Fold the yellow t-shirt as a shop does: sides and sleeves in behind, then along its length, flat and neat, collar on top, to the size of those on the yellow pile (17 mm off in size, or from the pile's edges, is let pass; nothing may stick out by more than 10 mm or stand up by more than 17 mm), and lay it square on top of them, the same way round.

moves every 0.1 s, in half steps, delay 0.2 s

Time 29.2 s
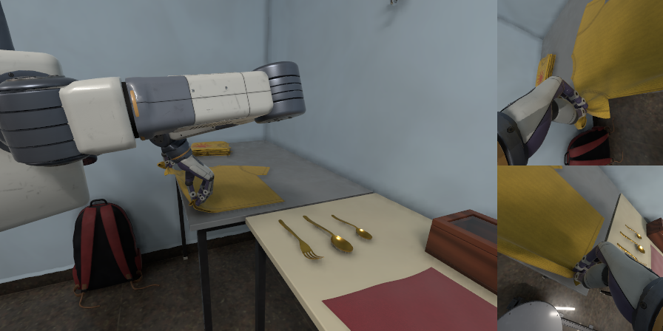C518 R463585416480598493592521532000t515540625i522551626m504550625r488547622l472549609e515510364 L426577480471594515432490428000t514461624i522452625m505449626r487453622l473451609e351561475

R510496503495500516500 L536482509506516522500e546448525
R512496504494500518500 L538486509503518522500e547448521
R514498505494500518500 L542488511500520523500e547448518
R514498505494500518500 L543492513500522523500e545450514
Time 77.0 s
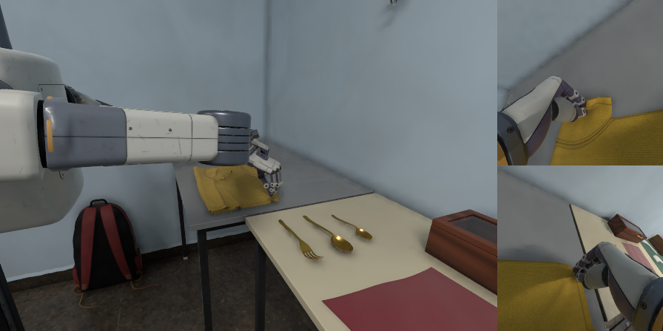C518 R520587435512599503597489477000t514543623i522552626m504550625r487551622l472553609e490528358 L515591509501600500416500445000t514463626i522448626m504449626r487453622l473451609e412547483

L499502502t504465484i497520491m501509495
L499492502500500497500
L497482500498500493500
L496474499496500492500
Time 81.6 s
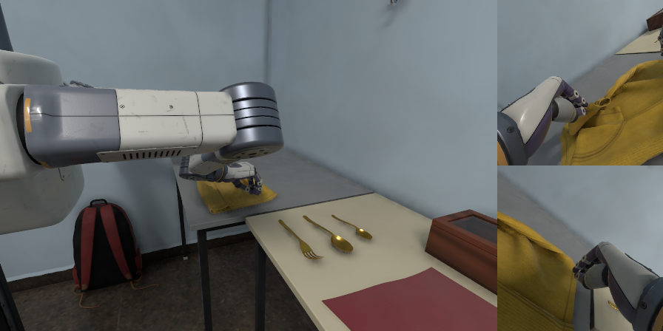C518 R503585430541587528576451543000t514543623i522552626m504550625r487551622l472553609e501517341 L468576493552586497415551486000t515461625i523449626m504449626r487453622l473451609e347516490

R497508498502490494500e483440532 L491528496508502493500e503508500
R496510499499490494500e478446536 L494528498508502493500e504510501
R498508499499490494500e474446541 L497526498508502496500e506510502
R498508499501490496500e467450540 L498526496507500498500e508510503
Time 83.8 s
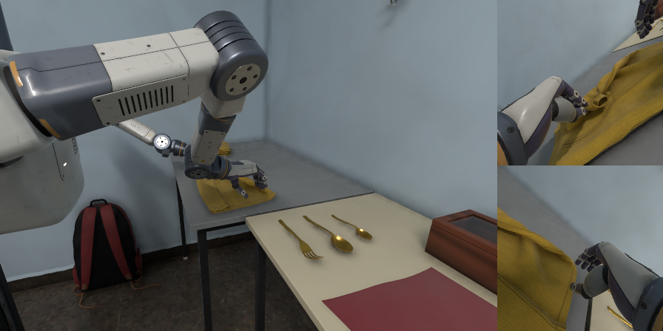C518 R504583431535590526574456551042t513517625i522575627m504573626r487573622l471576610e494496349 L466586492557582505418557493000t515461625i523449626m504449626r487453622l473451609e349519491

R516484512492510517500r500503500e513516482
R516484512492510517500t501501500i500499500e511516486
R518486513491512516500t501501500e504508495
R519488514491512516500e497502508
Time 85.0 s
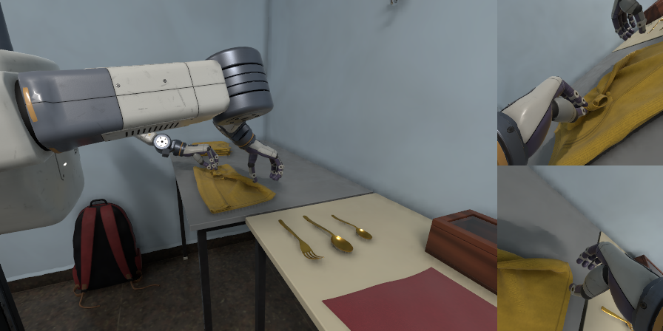C518 R515577439505600503593495536047t515516624i521577626m504578626r487578622l472580609e497507347 L466586492557582505418557493000t515461625i523449626m504449626r487453622l473451609e349519491

R510500507496504505500
R503500502
hold
hold
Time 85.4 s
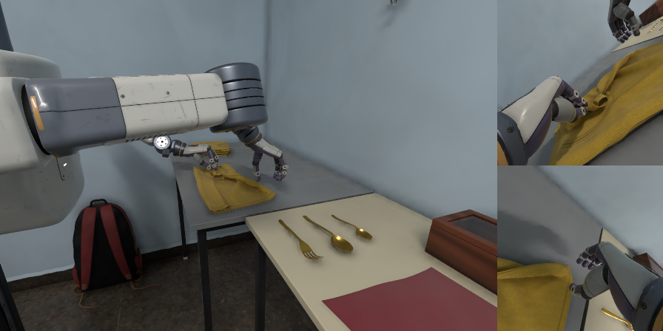C518 R517577441500600500595500533047t515516624i521577626m504578626r487578622l472580609e496511351 L466586492557582505418557493000t515461625i523449626m504449626r487453622l473451609e349519491

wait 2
R502500497 L504500498 B500500501
R506500492500502500500 L509500494500502500500 B500500504
R509500484500504500500 L517500490500504500500 B500500508
R513500480500504500500 L521500488500504500500 B500500511
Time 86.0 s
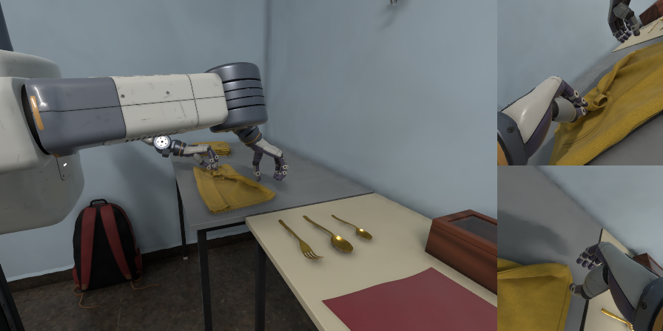C518 R517577440500600500595500533047t515516624i521577626m504578626r487578622l472580609e496511350 L466586492557582505418557493000t514461625i523449626m504449626r487453622l473451609e349519491

R515500476500504500500 L524500485500506500500 B500500513
R519500472500506500500 L529500482500506500500 B500500515
R521500466500508500500 L533500480500506500500 B500500517
R523500463500508500500 L537500478500508500500 B500500519
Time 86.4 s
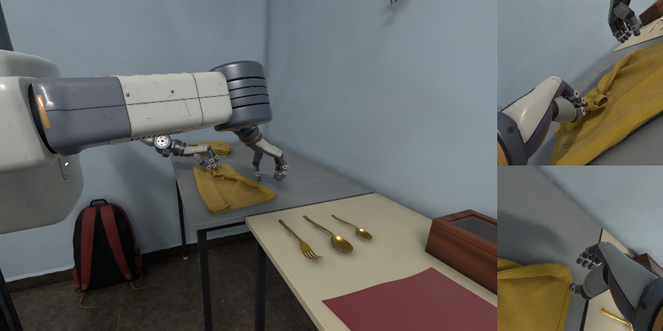C518 R517577441500600500594500533047t515516624i521577626m504578626r487578622l472580609e498510351 L466586492557582505418557493000t515461625i523449626m504449626r487453622l473451609e347522490

R525500461500508500500 L540500477500508500500 B500500521
R526500459500508500500 L542500474500508500500 B500500521
R527502458500510500500 L545500474500510500500 B500500522
R527502458500510500500 L544500475500510500500 B500500522
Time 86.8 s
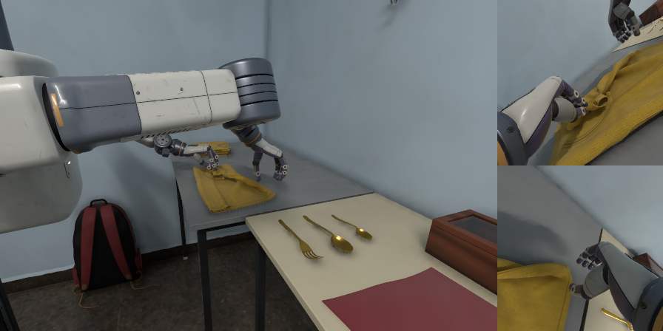C518 R517577441500600500594500533047t515516624i521577626m504578626r487578622l472580609e501509351 L466586492557582505418557493000t514461625i523449626m504449626r487453622l473451609e345526490

R526500459500508500500 L542502474500508500500 B500500522
R525498461500508500500 L539500475500508500500 B500500521
R525500461500508500500 L538498476500508500500 B500500520
R524500465500508500500 L536500479500508500500 B500500519
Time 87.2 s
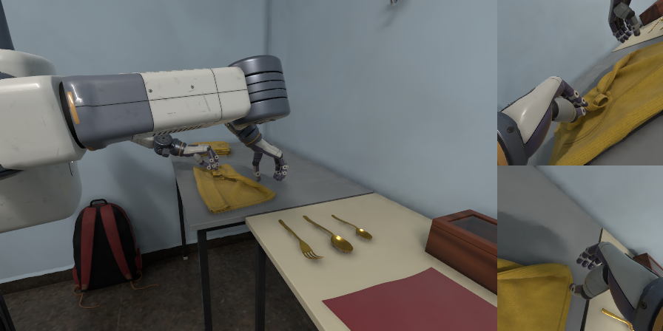C518 R517577441500600500594500533047t515516624i521577626m504578626r487578622l472580609e506508352 L466586492557582505418557493000t514461625i523449626m504449626r487453622l473451609e343530489

R520500470500506500500 L533500480500506500500 B500500517
R518500473499506502500 L528500483500506500500 B500500515
R514500478 L524498488 B500500512
R510500483500504500500 L517500490500504500500 B500500509
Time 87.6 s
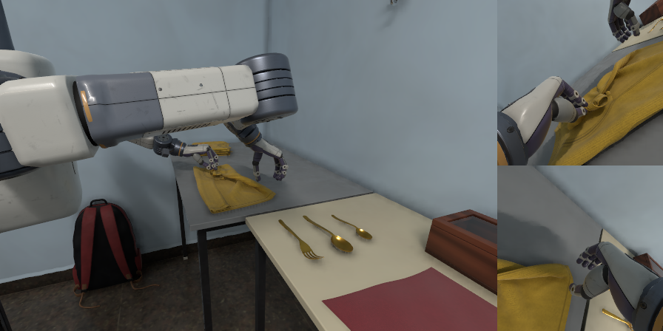C518 R517577441500600500594500533047t515516624i521577626m504578626r487578622l472580609e508508353 L466586492557582505418557492000t514461625i523449626m504449626r487453622l473451609e342531489

R507500488 L512500491 B500500506
R505500494 L506500495
hold
hold
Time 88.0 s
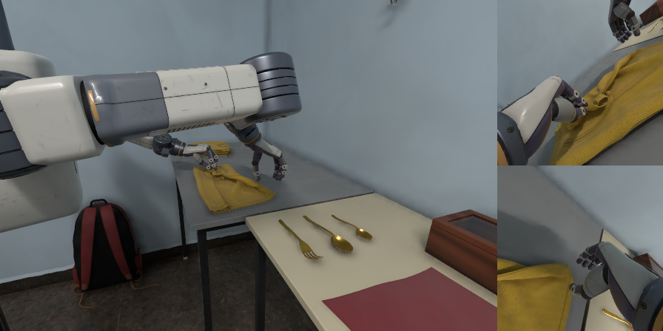C518 R517577441500600500594500533047t515516624i521577626m504578626r487578622l472580609e509507353 L466586493557582505418557492000t514461625i523449626m504449626r487453622l473451609e342531489

hold
R500500500
hold
R499500502
R493504502502500504500
R488508503503502510500
R481512506506502515500
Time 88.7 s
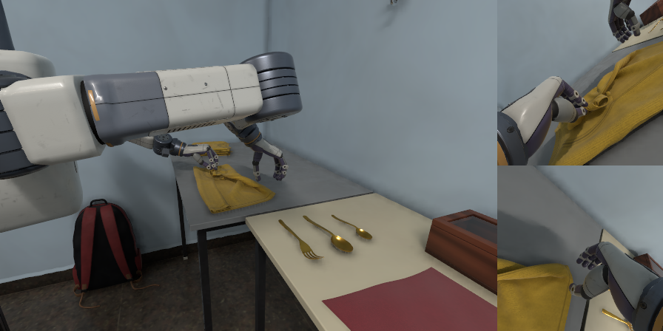C518 R517577441500600500594500533047t515516624i521577626m504578626r487578622l472580609e509508353 L466586492557582506418557492000t514461625i523449626m504449626r487453622l473451609e342531489

R474514511507504520500e501508498
R466518512508506526500e500504500
R459518514510506530500e501510498
R452518517513508535500e504518495
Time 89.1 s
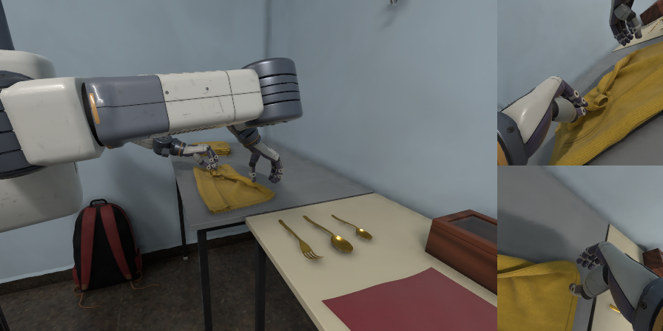C518 R513579443489599504594509532047t515516624i521577626m504578626r487578622l472580609e510509353 L466586492557582506418557492000t514461625i523449626m504449626r487453622l473451609e342531489

R446516519515510539500e504522495
R439510524518512546500e502520497
R437506527519516552500e504526495
R436496532519520554500e504524491
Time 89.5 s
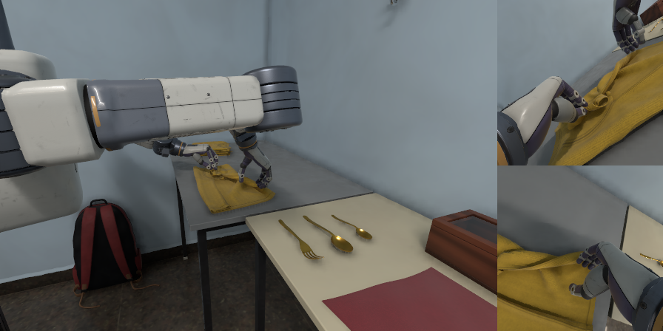C518 R499583447461591516590533527047t515516624i521577626m504578626r487579622l472580609e510514352 L466586492557582506418557492000t514461625i523449626m504449626r487453622l473451609e342531489

R436488535521522558500e503528492
R440476540522526564500e503532490
R447466543524530568500e503534490
R456454545524534571500e502536487
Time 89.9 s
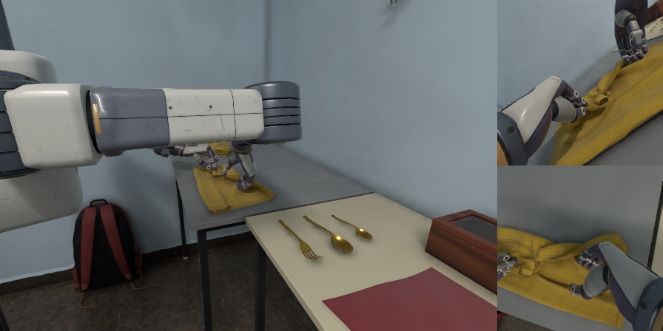C518 R484581455432564536573565522047t515516624i521577626m504578626r487579622l472580609e511520351 L466586492557582506418557492000t514461625i523449626m504449626r487453622l473451609e342531489

R471446545522538574500e501536488
R491438546521544578500e501540486
R513436545518548582500e500540487
R534438541517550583500e498540489
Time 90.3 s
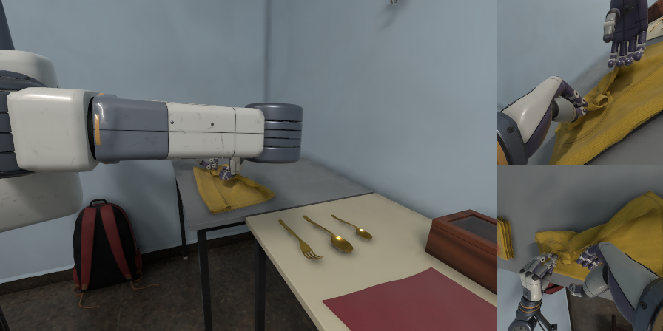C518 R476570465423522560541589520047t515516624i521577626m504578626r487579622l472580609e511525349 L466586492557582506418557492000t514461625i523449626m504449626r487453622l473451609e342531489

R555442537516554585500e498542483
R573452530513554585500e496540485
R584466521509554584500e495538486
R590484510506552582500e495534486
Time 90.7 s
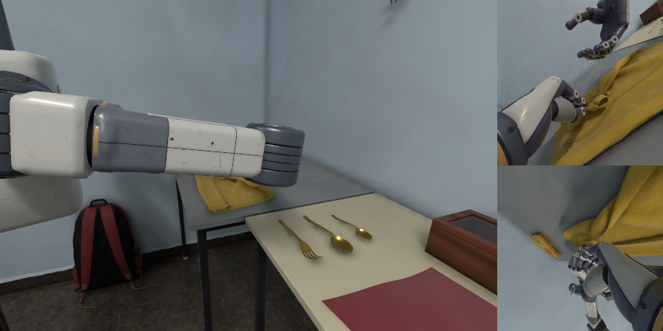C518 R483555475453473584491596526047t515516624i521577626m504578626r487579622l472580609e511533346 L466586492557582505418557492000t514461625i523449626m504449626r487453622l473451609e342531489

R588500504502548580500e494534488
R580512500500542576500e494528491
R564518498498536569500
R550524497495530564500
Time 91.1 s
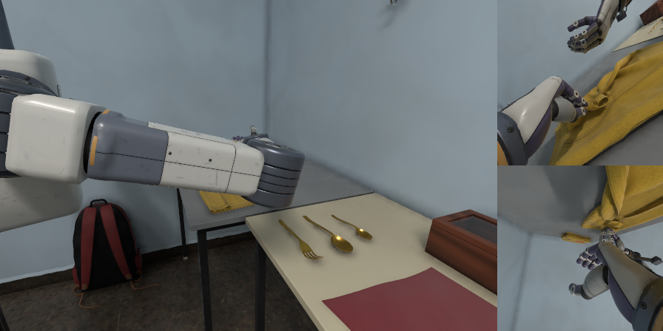C518 R507550478517459589446572544047t515516624i521577626m504578626r487579622l472580609e509542343 L466586492557582505418557492000t514461625i523449626m504449626r487453622l473451609e342531489

R533524500495524559500
R519524502495518554500
R508522503493512550500e497502508
R502520504491510546500
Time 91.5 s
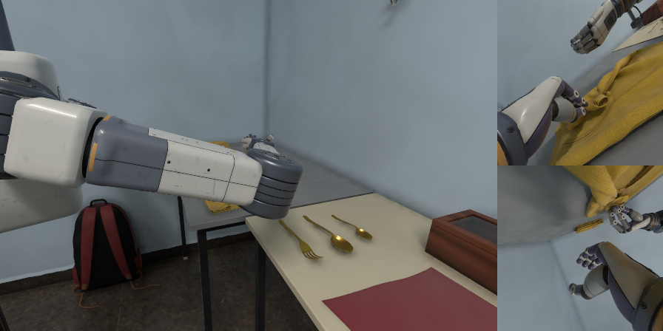C518 R518556478551478583429544555047t515516624i521577626m504578626r487579622l472580609e509544344 L466586492557582506418557492000t514461625i523449626m504449626r487453622l473451609e342531489

R496522505491508546500
R492518507490508543500e496500509
R488516506490506540500e496500512
R484518505488504539500e497498510
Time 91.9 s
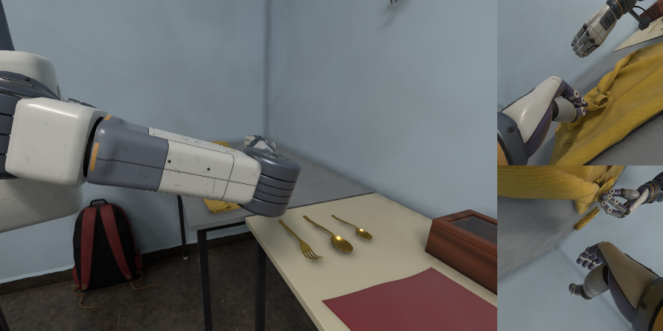C518 R518562479560502580422522558047t515516624i521577626m504578626r487579622l472580609e508543346 L466586492557582506418557492000t514461625i523449626m504449626r487453622l473451609e342531489

R486516505487504538500e497498510
R488516503484504541500e496496512
R493518500478506546500e496494515
R499522492470508550500e495496516
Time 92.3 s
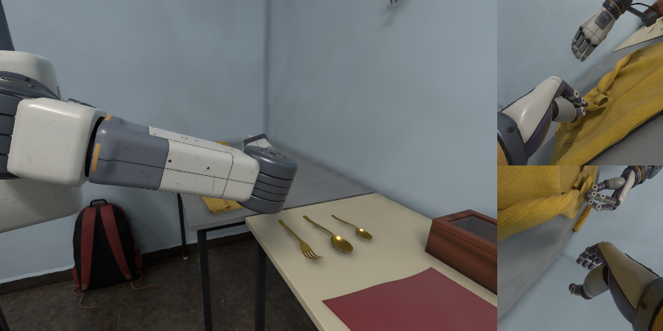C518 R515566480559527576420505560047t515516624i521577626m504578626r487579622l472580609e507543348 L466586492557582506418557492000t514461625i523449626m504449626r487453622l473451609e342531489

R505522484464510551500e495496516
R511518476463510545500e494500515
R513516470464510538500e495498514
R512514464463510535500e495498514
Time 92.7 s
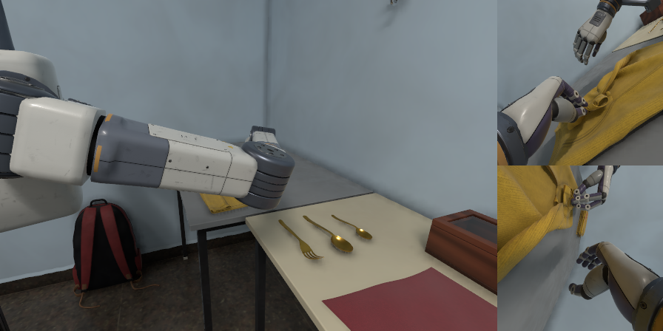C518 R515572477547562563425491565047t515516624i521577626m504578626r487579622l472580609e506542351 L466586492557582506418557492000t514461625i523449626m504449626r487453622l473451609e342531489

R513512462466512532500e496498512
R509510462470510530500e496500509
R507508460469510527500e496498509
R506506459471510525500e496500509
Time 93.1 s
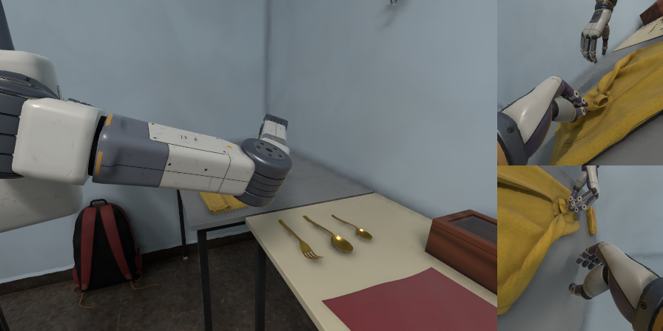C518 R517576469534584543432490572047t515516624i521577626m504578626r487579622l472580609e505542353 L466586492557582506418557492000t514461625i523449626m504449626r487453622l473451609e342531489

R503504462473508522500e496500509
R502504464476508522500e497498508
R500502467478506519500e498498506
R499500472481506516500e498498506
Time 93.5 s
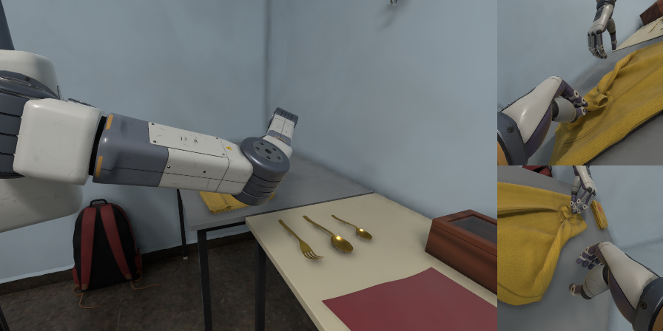C518 R518578459517597520439494579047t515516624i521577626m504578626r487579622l472580609e504542355 L466586492557582506418557492000t514461625i523449626m504449626r487453622l473451609e342531489

R499498474484504515500e498498506
R500498477485504514500e498496503
R497500480487504510500e498500503
R498500486492502507500
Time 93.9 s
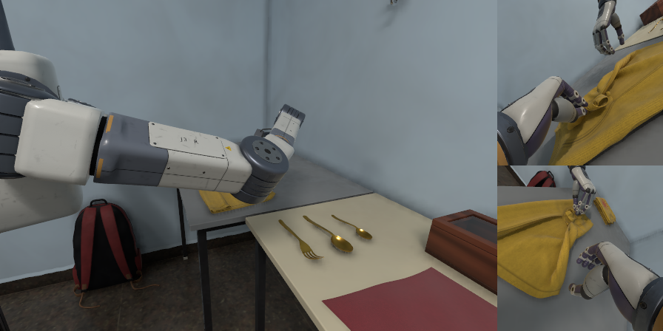C518 R517578453506599508442497582047t515516624i521577626m504578626r487579622l472580609e504542356 L466586492557582506418557492000t514461625i523449626m504449626r487453622l473451609e342531489

R498500489494500505500
hold
hold
hold
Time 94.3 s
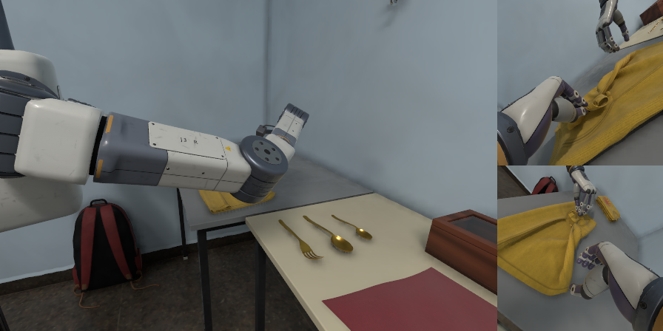C518 R516577449500600500444500583047t515516624i521577626m504578626r487579622l472580609e504542356 L466586492557582506418557492000t514461625i523449626m504449626r487453622l473451609e342531489

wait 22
R500506500t500505500i500494500m500495500r500495500l500494500
R501512498
R501518498t500505500m500495500r500495500
R501518498500498500500t500503499i499497499m500499499r500497500
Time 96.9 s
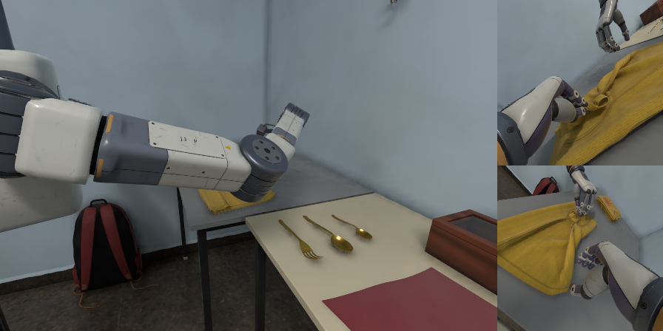C518 R516578449500600500444500583045t515517625i521576626m504577626r487578622l472579609e504542356 L466586492557582506418557492000t514461625i523449626m504449626r487453622l473451609e342531489

R500520500t501510498i499495499m500497499
R500522500500498500500t500501500i499500500m500499500
R500524500500498500500i500502500
R501526498500498500500
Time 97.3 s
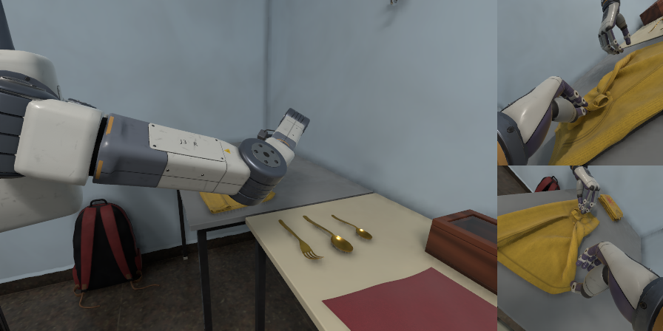C518 R516582449500600500443500582030t516525623i521569625m504572625r487572622l472574609e503544356 L466586492557582506418557492000t514461625i523449626m504449626r487453622l473451609e342531489

R501524498500498500500
R500522500500498500500
R500520500500498500500
R500520500500498500500
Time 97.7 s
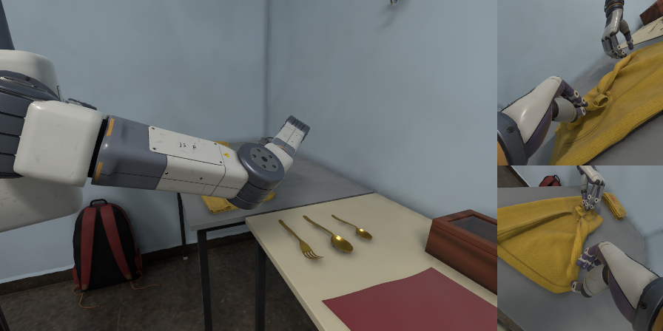C518 R517587448500600500442500581034t515523624i521572625m504572625r487572622l472574609e502546356 L466586492557582506418557492000t514461625i523449626m504449626r487453622l473451609e342531489

R501518498500498500500
R501514498
R500508500
R500504500
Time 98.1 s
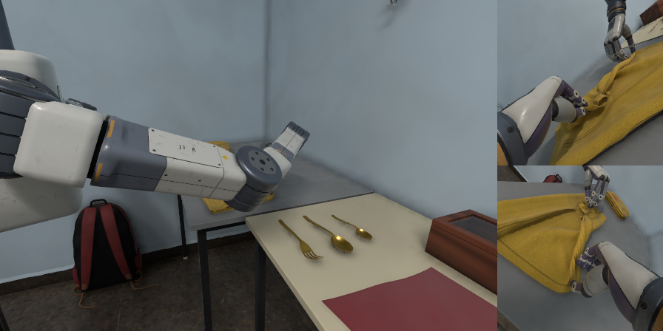C518 R517592448500600500440500580034t515523624i521572625m504572625r487572622l472574609e501547357 L466586492557582506418557492000t514461625i523449626m504449626r487453622l473451609e342531489

Ri500499500
hold
hold
Ri501500501
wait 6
Ri500501499
Rt500499500
hold
hold
R502504497t500504500i500497500m500495500r500495500l500495500
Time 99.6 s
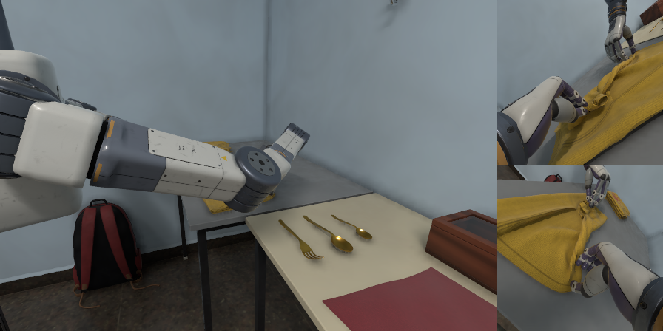C518 R517592448500600500440500580035t515522624i521572625m504572625r487572622l472574609e501547357 L466586492557582506418557492000t514461625i523449626m504449626r487453622l473451609e342531489

R504504495
R506504492t500504500m500495500r500495500l500495500
R506504492t500504500i500497500m500495500r500495500l500495500
R506504492t500503500i500497500m500495500r500495500l500495500
R506502492t500503501i500497501m500495500r500495500l500495500
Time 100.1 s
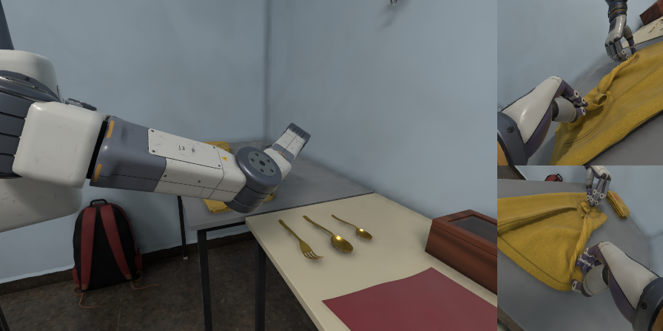C518 R517592447500600500440500580026t515527624i521569625m504566625r487567622l472569609e502548356 L466586492557582506418557492000t514461625i523449626m504449626r487453622l473451609e342531489

R506502492t500503501i500497501m500495500r500494500l500495500
R506504492t500503500i500496500m500495500r500494500l500495500
R505504494t500505500i500493500m500495500r500494500l500495500
R504504495t500505500i500493500m500494500r500494500l500495500
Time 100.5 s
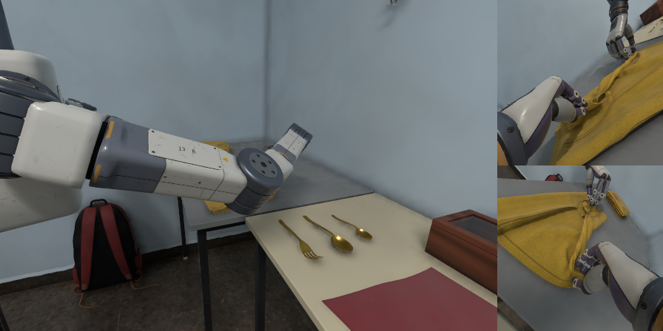C518 R518592446500600500440500580017t515532625i521567626m504560625r487560622l472563609e502548355 L466586492557582506418557492000t514461625i523449626m504449626r487453622l473451609e342531489

Ri500493500m500494500r500494500l500495500
Rt500505500i500492499m500494500r500494500l500495500
Rt500505500i500492499m500494500r500494500l501495500
Rt500506499i500492499m500494499r500495500l501495500
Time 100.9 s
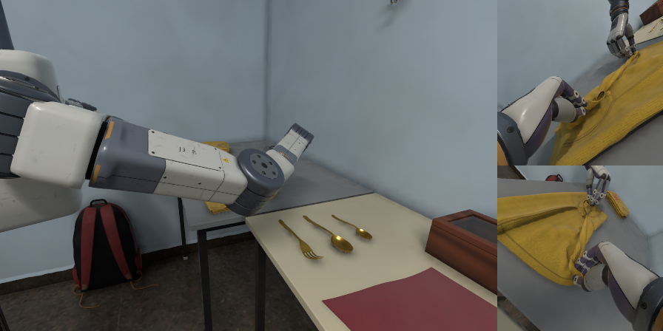C518 R519592445500600500440500580006t515536625i521560626m504553626r487553622l472557609e502548355 L466586492557582506418557492000t515461625i523449626m504449626r487453622l473451609e342531489

Rt500507499i499492499m500495499l500495500
Rt500505500i499492499l500496500
Rt500510497i499493498m501496498
Rt502522492i499487495m501492496
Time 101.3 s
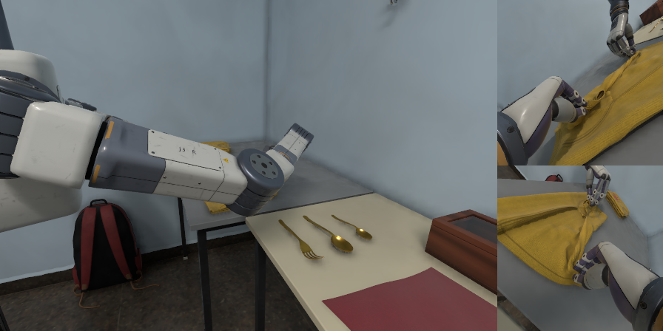C518 R519592445500600500440500580001t515537626i522555627m503550627r487547622l472551609e502548355 L466586492557582506418557492000t515461625i523449626m504449626r487453622l473451609e342531489

Rt504533485i498482492m502488494
Rt504535483i498481491
hold
Rm498487493
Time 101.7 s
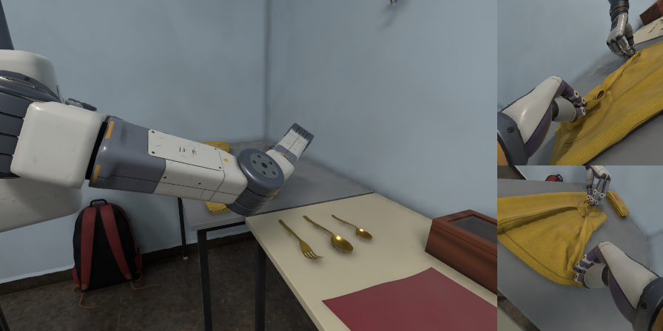C518 R519592445500600500440500580000t515538626i518553626m507551627r487547622l472549609e502548355 L466586492557582505418557492000t515461625i523449626m504449626r487453622l473451609e342531489

hold
R501506498t502534484i498482492
hold
hold
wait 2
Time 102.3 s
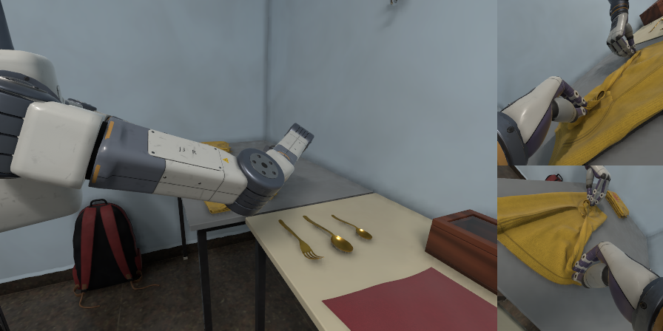C518 R519592445500600500440500580000t518538626i524553626m509552628r487547622l472549609e502548355 L466586492557582506418557492000t515461625i523449626m504449626r487453622l473451609e342531489

hold
R501502496
R500496493501502496500
R500492493502504494500
R500486493503506492500
R500484490503506492500
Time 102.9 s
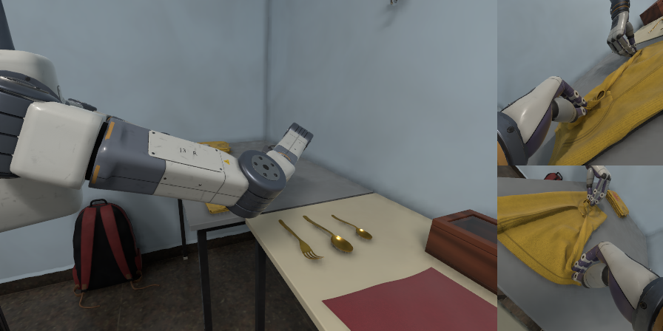C518 R519591445502600501441501581000t518539626i524553626m509552628r487547622l472549609e503548353 L466586492557582505418557492000t515461625i523449626m504449626r487453622l473451609e342531489

R498484489503506492500
R497486488503506492500
R497486488504506491500
R497486488504506491500
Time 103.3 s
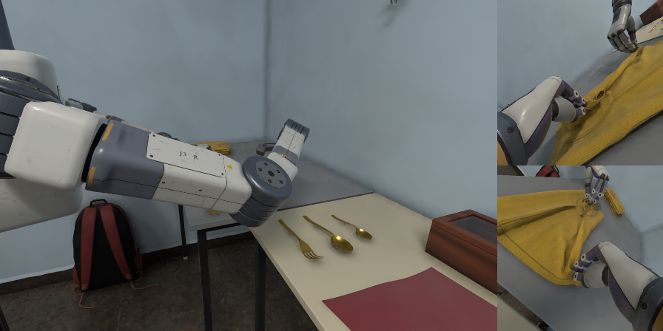C518 R519587442509600503445502584000t518539626i524553626m509552628r487547622l472549609e505550346 L466586492557582505418557492000t515461625i523449626m504449626r487453622l473451609e342531489

R494488488503506492500
R494490488503506492500
R494490488503506492500
R494492488502504494500
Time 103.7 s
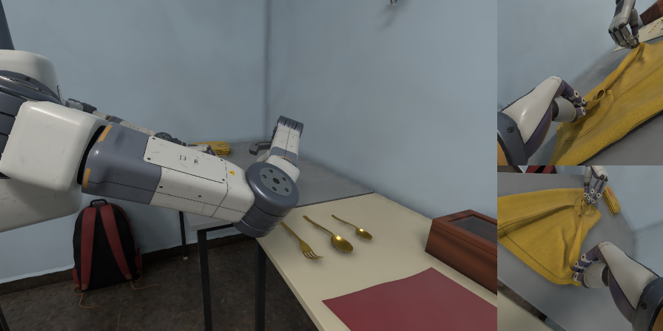C518 R518585440515599506450503586000t518539626i524553626m509552628r487547622l472549609e507551341 L466586492557582505418557492000t515461625i523449626m504449626r487453622l473451609e342531489

R494494491502502494500
R499496494
R500498497
hold
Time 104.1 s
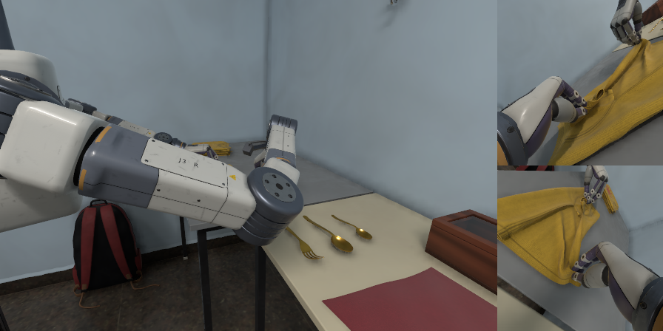C518 R517583438520598507452503588000t518539626i525553626m509552628r487547622l472549609e507551337 L466586492557582505418557492000t515461625i523449626m504449626r487453622l473451609e342531489

hold
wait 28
R497498498501502496500
R491494496503504492500
R485492494506504489500
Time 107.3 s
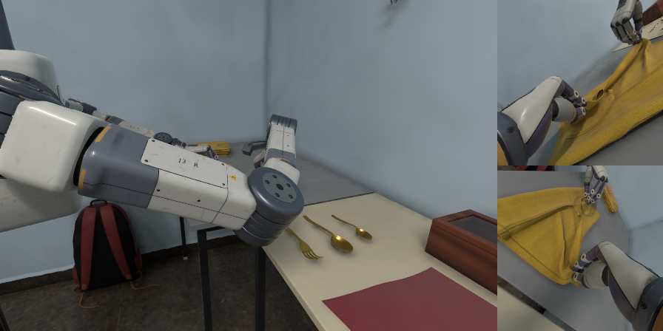C518 R517583438521598507452504588000t518539626i525553626m509552628r487547622l472549609e508551337 L466586492557582505418557492000t515461625i523449626m504449626r487453622l473451609e342531489

R483492492507504488500e505500476
R480494493508504486500
R480494493508504486500
R477496490509504484500
